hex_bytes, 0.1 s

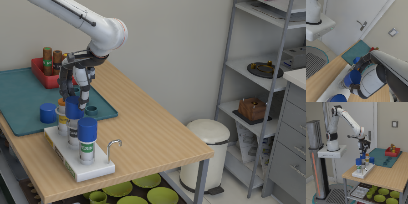R -183 711 1360, 0 100 -1, -63 0 77, 49, tips 21 32 176, 34 103 178, 8 102 177, -14 60 80, -31 60 73. Base. Camera 915, 4 46 89, 100 -8 0

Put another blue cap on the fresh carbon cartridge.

7FF80284E800800800BE8800800800800800800800800800800800800800800800800800800
